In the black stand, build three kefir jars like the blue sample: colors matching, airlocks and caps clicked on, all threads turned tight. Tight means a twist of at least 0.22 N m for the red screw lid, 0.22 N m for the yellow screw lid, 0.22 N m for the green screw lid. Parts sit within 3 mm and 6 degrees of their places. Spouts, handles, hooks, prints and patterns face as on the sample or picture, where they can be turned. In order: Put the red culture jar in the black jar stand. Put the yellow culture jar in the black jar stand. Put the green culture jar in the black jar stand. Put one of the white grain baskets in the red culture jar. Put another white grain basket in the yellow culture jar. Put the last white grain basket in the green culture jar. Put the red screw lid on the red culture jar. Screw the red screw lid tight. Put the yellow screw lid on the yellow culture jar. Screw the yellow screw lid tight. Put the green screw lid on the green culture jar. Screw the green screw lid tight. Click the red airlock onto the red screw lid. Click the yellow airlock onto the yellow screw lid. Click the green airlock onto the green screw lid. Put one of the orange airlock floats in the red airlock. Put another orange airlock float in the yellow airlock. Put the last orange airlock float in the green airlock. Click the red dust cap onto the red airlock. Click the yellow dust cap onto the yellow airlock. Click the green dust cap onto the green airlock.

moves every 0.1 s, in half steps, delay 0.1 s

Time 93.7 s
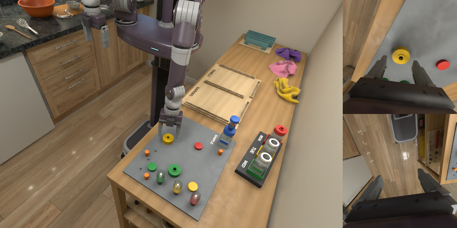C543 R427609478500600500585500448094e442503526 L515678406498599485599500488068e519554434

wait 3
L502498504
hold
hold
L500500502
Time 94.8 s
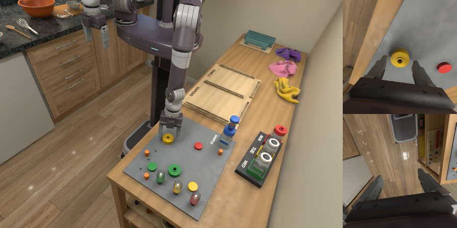C543 R427609478500600500585500448094e442503526 L516682407498599485599500488068e519557435

L500522502
L500508500
L500502504
hold
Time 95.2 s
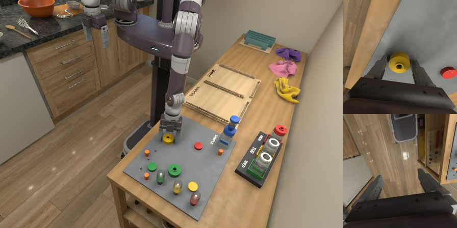C543 R427609478500600500585500448094e442503526 L516686407498599485599500488068e519563435

hold
L500498502500500500478
hold
hold
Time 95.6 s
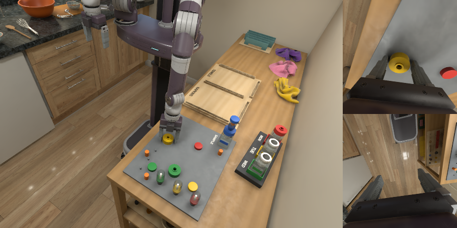C543 R427609478500600500585500448094e442503526 L516686407498599485599500488051e519563435

hold
L500496502
L500480502498500500495
L500458500
L508424500
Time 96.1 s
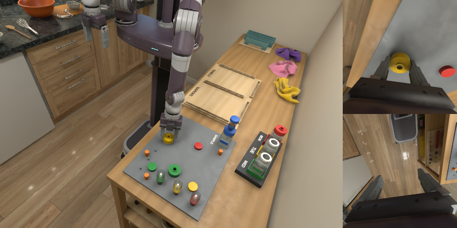C543 R427609478500600500585500448094e442503526 L516684407498599484599500488051e519561436

L520398499
L538396496502492500500
L552408494502484500500
L554422493502484500500
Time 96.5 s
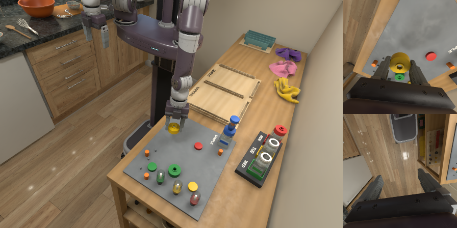C543 R427609479500600500585500448094e442503526 L521663406498599484600501493051e523542436

L546448496502486498500
L540468498500488498500
L536474498500488500500
L536474500500488500500
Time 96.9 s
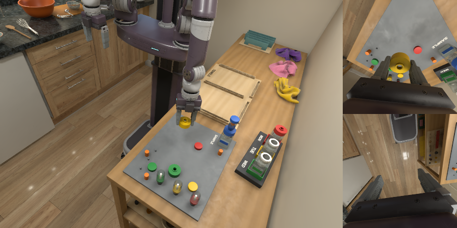C543 R427609478500600500585500448094e442503526 L531652404500599484600501503051e529529434

L538476500500490498500
L542474498502488498500
L572462493502478498500
L609450485502466496500
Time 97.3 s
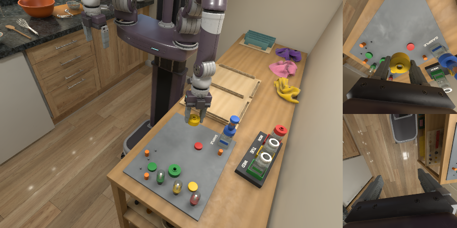C543 R427609478500600500585500448094e442503526 L540646403500599484599502512051e535525435

L631452484502448498500
L639458481500434498500
L641468481500428498500
L643476481500428498500
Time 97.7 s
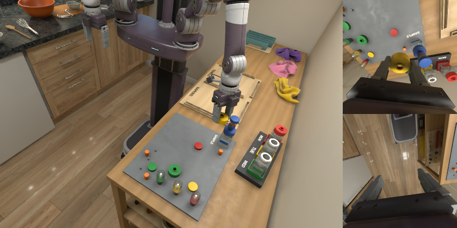C543 R427609479500600500585500448094e442503526 L568637398507599486586501551051e548522441

L641486481500432498500
L641494479500434498500
L641504479500436498500
L637514481500440498500
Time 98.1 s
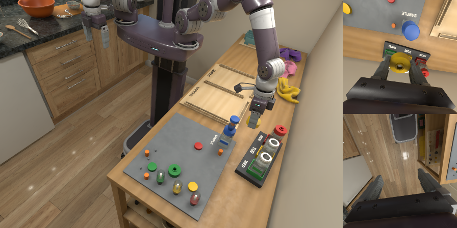C543 R427609478500600500585500448094e442503526 L600635393512599493549500587051e562529441

L623528482498444498500
L603542485498446496500
L566544491498452496500
L530538497498460498500
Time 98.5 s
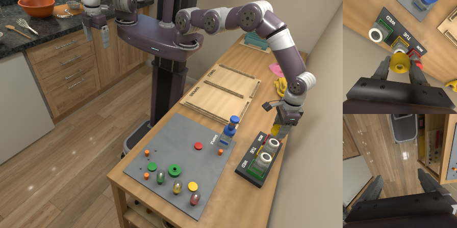C543 R427609478500600500585500448094e442503526 L625642390515599499509499600051e576549437

L508522500498476498500
L498510500
hold
L498502502500500502500
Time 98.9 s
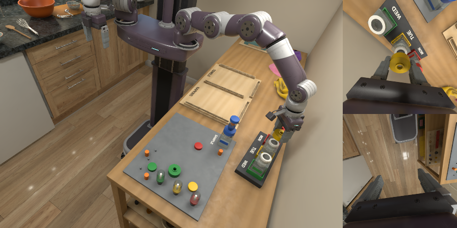C543 R427609479500600500585500448094e442503526 L627647389516599501494500600051e578557435

hold
hold
L498496502
hold
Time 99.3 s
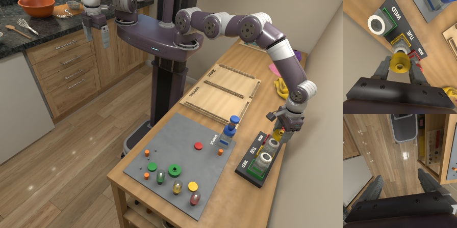C543 R427609478500600500585500448094e442503526 L627647389515599501494500600051e578558435

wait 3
L498498502
hold
hold
L498504502
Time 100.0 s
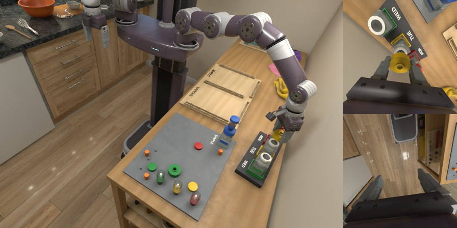C543 R427609478500600500585500448094e442503526 L627647389515599501494500600051e578557435

L498514502
L498524502
L498528504
L498530504
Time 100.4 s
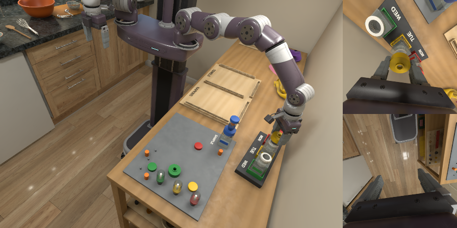C543 R427609479500600500585500448094e442503526 L627651389515599501494500600051e579560435

L498528502
L498526502
L498522502
L498514502
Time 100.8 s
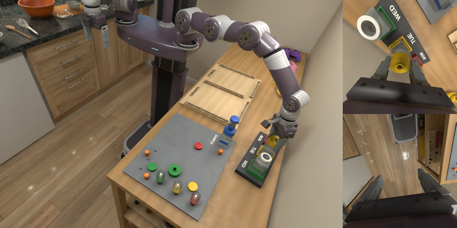C543 R427609479500600500585500448094e442503526 L627658389515599501494500600051e579564434

hold
L498502504
hold
hold
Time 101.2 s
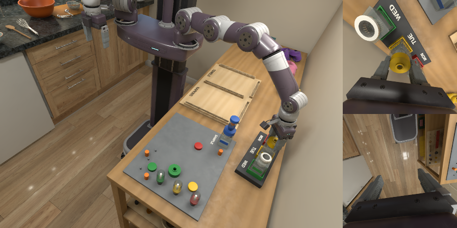C543 R427609479500600500585500448094e442503526 L627659389515599500494500600051e579566434

L498502502500514500500
L498502502500532500500
L498502502500556500500
L498502500500578500500
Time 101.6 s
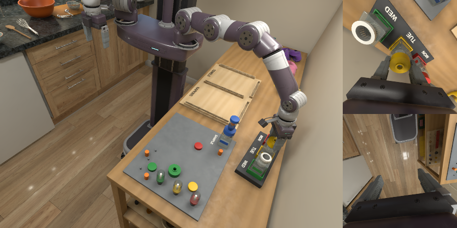C543 R427609479500600500585500448094e442503526 L627659389515599498511501599051e580565434

L498502500502586500500
L498502500500588500500
L498502502500590500500
L498502500500590498500
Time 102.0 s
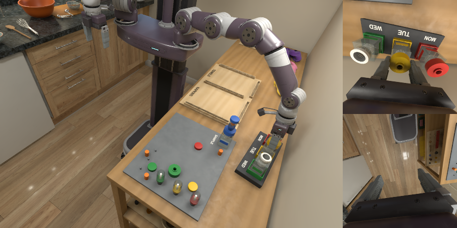C543 R427609479500600500585500448094e442503526 L627659389511599489569501573051e581562436

L496502500500590498500
L496502502500588500500
L496502502500588500500
L496502502500588498500
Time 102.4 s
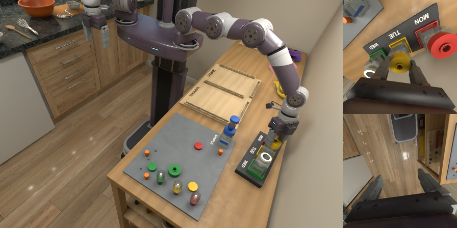C543 R427609479500600500585500448094e442503526 L626659389502599485599501514051e584564438

L496502502498584498500
L496502502498574500500
L496502502500554500500
L496502502500534500500
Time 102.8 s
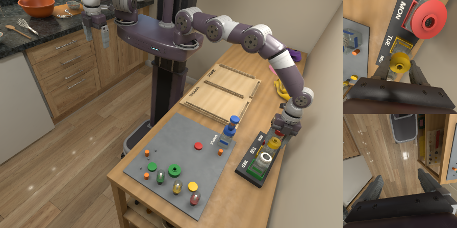C543 R427609479500600500585500448094e442503526 L626659389493599486590500457051e586569439

L496502502500516500500
hold
L498502502498502500500
hold
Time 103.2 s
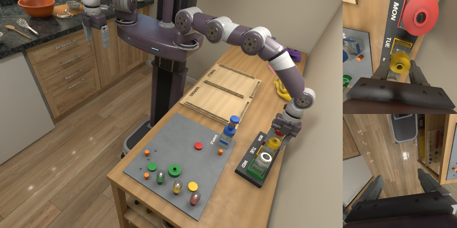C543 R427609479500600500585500448094e442503526 L626659389492599487585500448051e586571439

hold
L498498502
hold
hold
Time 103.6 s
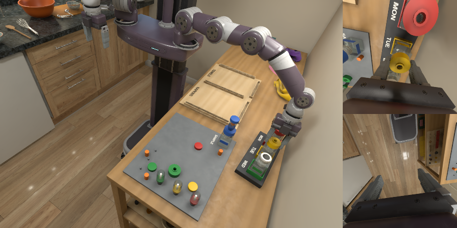C543 R427609479500600500585500448094e442503526 L626659389492599486585500448051e586571439

hold
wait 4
L498498502500500500511
hold
hold
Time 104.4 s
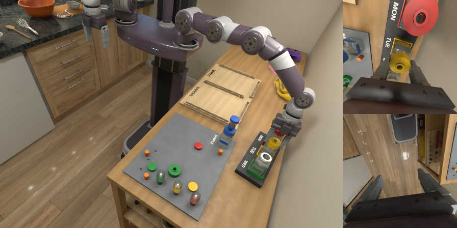C543 R427609479500600500585500448094e442503526 L626659389491599487585500448062e586571439

L500498502500490500500
L498500502500476500500
L498500502500454500500
L498498502500430500500
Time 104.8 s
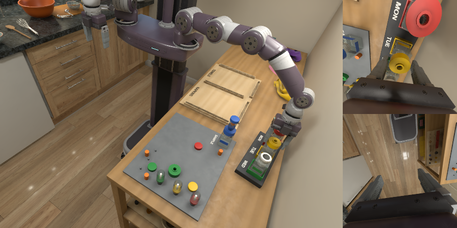C543 R427609479500600500585500448094e442503526 L626660389493599486589500455062e586570439

L500496502500416500500
L500496502500412500500
L500498502500410500500
L500498502500410500500
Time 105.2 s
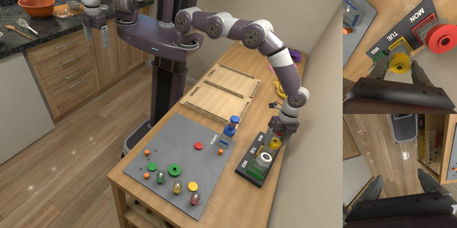C543 R427609479500600500585500448094e442503526 L626660389502599484599500514062e584564438

L502496502500412500500
L500498504502412500500
L500496504500410500500
L498498504500410500500
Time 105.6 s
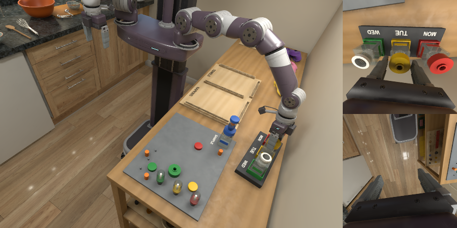C543 R427609479500600500585500448094e442503526 L627660389511599490568500573062e581562436

L498498504500416500500
L500496504500426500500
L498498504500444500500
L498498502500464500500
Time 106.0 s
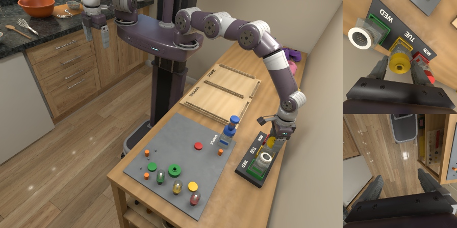C543 R427609478500600500585500448094e442503526 L627660389515599498512500599062e580565434

L500498502500480500500
L500498504
hold
hold
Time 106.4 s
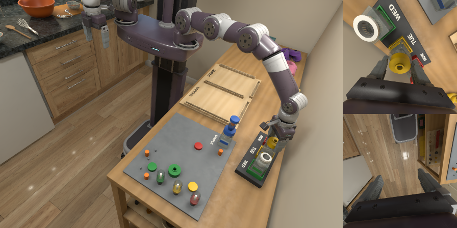C543 R427609478500600500585500448094e442503526 L627660389515599501494500600062e579566433

L498496502500500500484
hold
hold
hold
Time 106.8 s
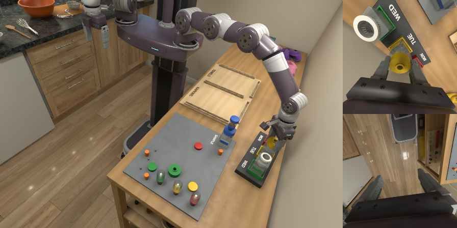C543 R427609478500600500585500448094e442503526 L627660389515599502494499600052e579566433

L498498502498500500494
L500498502498510500500
L500498502498526500500
L500498500498550500500
L498498498500576500500
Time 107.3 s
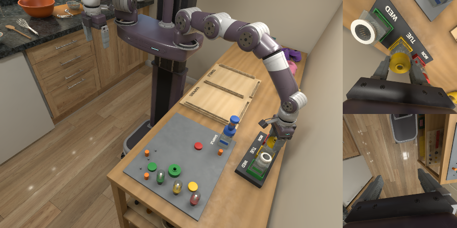C543 R427609479500600500585500448094e442503526 L627660389515599499508500600052e580565434

L498498498500592498500
L498498500498596500500
L498498500498596500500
L498498500500598500500
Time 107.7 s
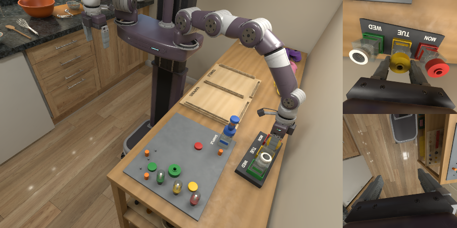C543 R427609479500600500585500448094e442503526 L627660389511599489570500572052e581563436

L496498500500598500500
L496498502498598500500
L496498502498592500500
L496498502500586500500
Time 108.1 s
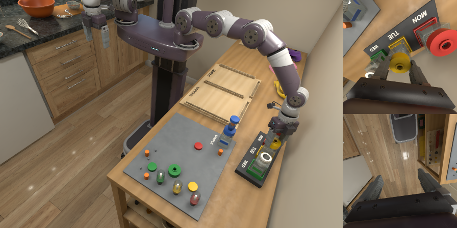C543 R427609479500600500585500448094e442503526 L626660389501599484600500506052e584564438

L496498502500568500500
L498498502500544500500
L498498502498524500500
hold
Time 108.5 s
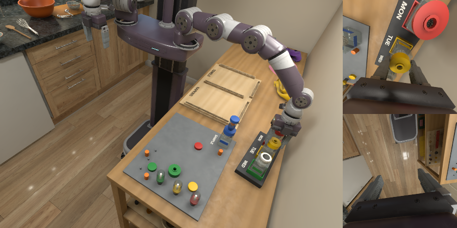C543 R427609479500600500585500448094e442503526 L626660389493599486593501463052e586569439

hold
hold
L498498502500500500510
hold
hold
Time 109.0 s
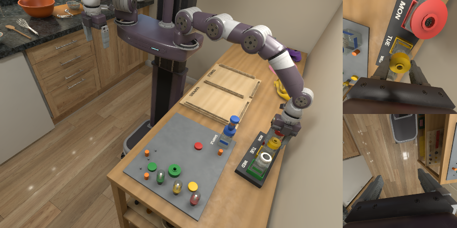C543 R427609479500600500585500448094e442503526 L626660389493599486592500461057e586570439

hold
L498496502500496500500
L498496502500484500500
L498498502500468500500
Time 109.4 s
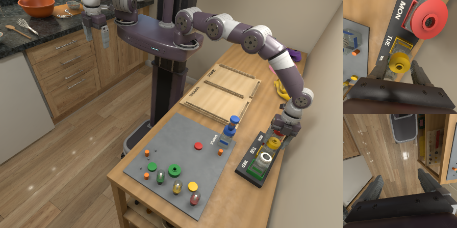C543 R427609479500600500585500448094e442503526 L626660389493599486593501462062e586569439

L500498502500442500500
L500496502500422500500
L500496502500416500500
L500498502500414500500
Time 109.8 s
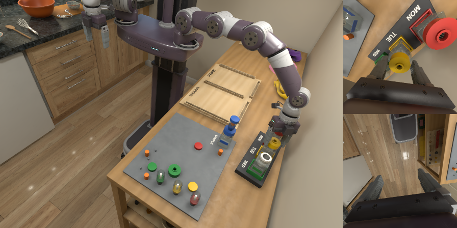C543 R427609479500600500585500448094e442503526 L626660389500599484600501502062e584565439

L500498502502412500500
L500498504502414500500
L500498504500414500500
L500498504500414500500
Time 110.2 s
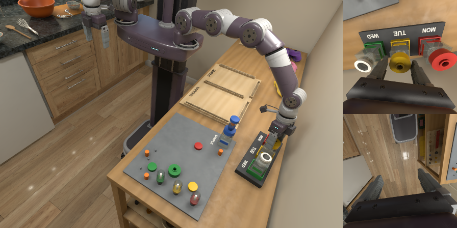C543 R427609479500600500585500448094e442503526 L627660389509599488578500563062e582563437

L500496504500414500500
L500496504500414500500
L498498504500422500500
L498500504500434500500
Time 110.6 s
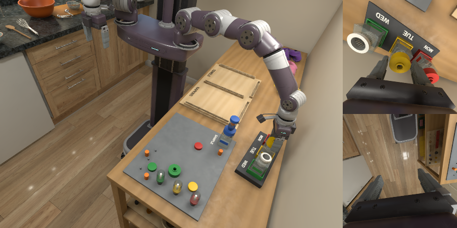C543 R427609479500600500585500448094e442503526 L627660389515599496523500597062e580564435

L498498502500454498500
L498496502500474500500
L500496504500488500500
hold
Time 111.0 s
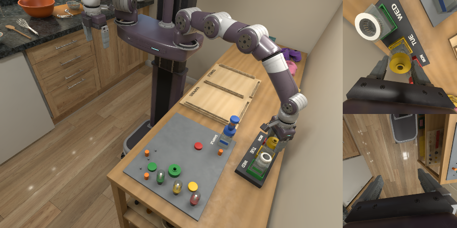C543 R427609478500600500585500448094e442503526 L627660389515599502487500599062e579567433

L498498502
hold
L498498502500502500484
hold
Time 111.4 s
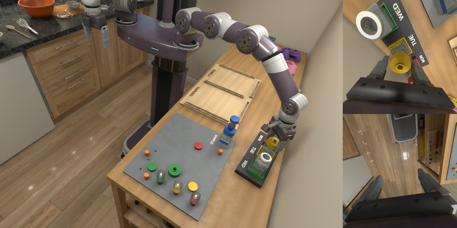C543 R427609479500600500585500448094e442503526 L627660389515599503485500599062e579568433

hold
hold
L498496502500502500500
L498496502500516500500
L498496502498538500500
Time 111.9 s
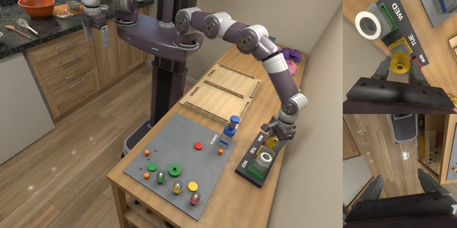C543 R427609478500600500585500448094e442503526 L627660389515599502488500599051e579567433

L498498502498566500500
L498498500500588500500
L498498500500596500500
L498498500500596500500
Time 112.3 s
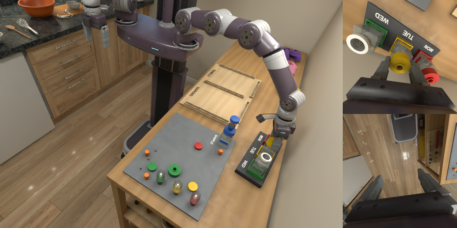C543 R427609479500600500585500448094e442503526 L627660389514599493541500591051e580564435

L498498500500596500500
L496498500500598500500
L496498500500600498500
L496498500500596500500
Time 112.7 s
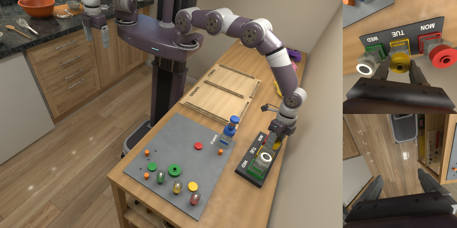C543 R427609479500600500585500448094e442503526 L626660389506599486592501539051e583563438

L496498502500590500500
L498498502498580498500
L498496502498558498500
L498496502500534500500
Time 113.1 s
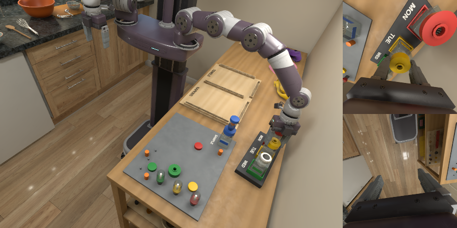C543 R427609479500600500585500448094e442503526 L626660389496599485597500477051e585567439

L498496502500516500500
hold
hold
L498496502498500500511
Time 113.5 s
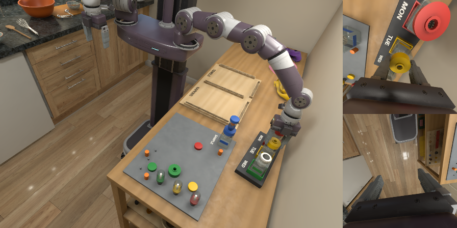C543 R427609479500600500585500448094e442503526 L626660389495599486594500466051e585569439

hold
L498498502
hold
L498498502500496500500
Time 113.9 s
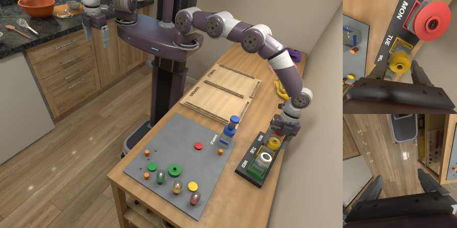C543 R427609479500600500585500448094e442503526 L626660389495599485594500466062e586569439

L498498502500482500500
L498498502500462500500
L500496502500434500500
L500496502500410500500
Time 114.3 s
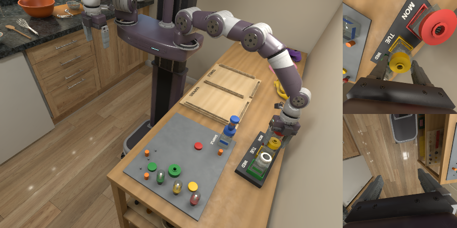C543 R427609479500600500585500448094e442503526 L626660389498599484599500488062e585567439

L500498502500402500500
L500498504500400500500
L500498504502400502500
L500496504500400502500
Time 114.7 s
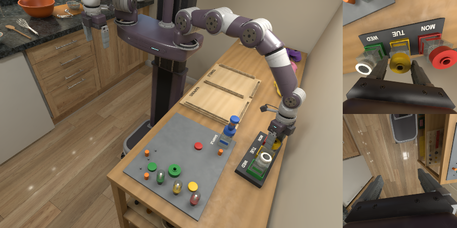C543 R427609479500600500585500448094e442503526 L626660389509599487581500558062e582563438

L500498504500400500500
L500496504500402498500
L500496504500412500500
L498498504500424500500
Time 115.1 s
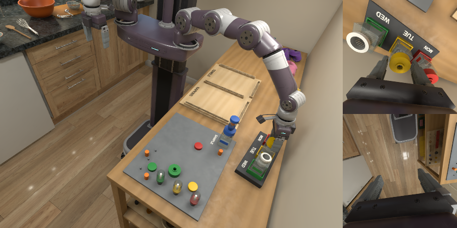C543 R427609479500600500585500448094e442503526 L627660389515599497521500598062e580564435

L498500504500448500500
L498498502500468500500
hold
hold
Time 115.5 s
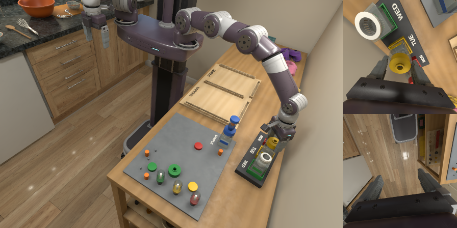C543 R427609478500600500585500448094e442503526 L627660389515599502485500599062e579568433

L498498504500500500484
hold
L500498502
hold
